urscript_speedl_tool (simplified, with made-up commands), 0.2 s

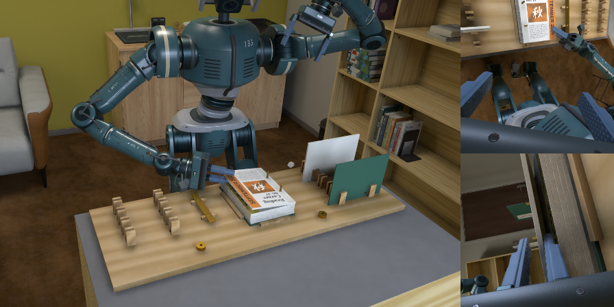R 44 703 1137, 99 8 -11, -9 100 -4, 18. L 239 342 1311, -36 90 -24, -92 -38 -9, 110. Base. Camera 1609, 3 48 88, 100 -6 0

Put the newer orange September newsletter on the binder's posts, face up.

right: speedl(in_tool([0.002, -0.014, -0.028, 0.14, -0.02, 0.08]), a=5)
right: rq_move(212)
left: speedl(in_tool([0.000, 0.000, 0.000, 0.00, 0.00, 0.00]), a=5)
left: rq_move(0)
set_base([0.000, 0.000, 0.00])
